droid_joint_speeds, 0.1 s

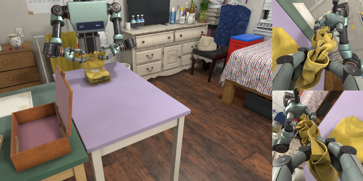R joints 34 13 77 83 -105 67, 554 -116 166, -9 92 -38, 66 -23 -72, 0, tips 0 -11 146, 12 4 147, -12 5 146. L joints 24 -5 87 72 -93 74, 541 -19 166, 3 -97 -24, -60 -21 78, 0, tips 0 9 145, 12 -8 148, -12 -8 148. Torso joints 649. Base. Camera 1868 -244 563, -83 30 -46, 36 93 -3

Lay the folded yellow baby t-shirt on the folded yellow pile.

[0.16, -0.06, -0.31, -0.14, -0.01, -0.07, 1.00, 0.000, 0.000, 0.000, 0.000, 0.000, 0.000, 0.000, 0.000, 0.000, 0.19, 0.02, -0.31, -0.09, -0.02, 0.14, 1.00, 0.000, 0.000, 0.000, 0.000, 0.000, 0.000, 0.000, 0.000, 0.000, 0.000, 0.000, 0.000, 0.00]
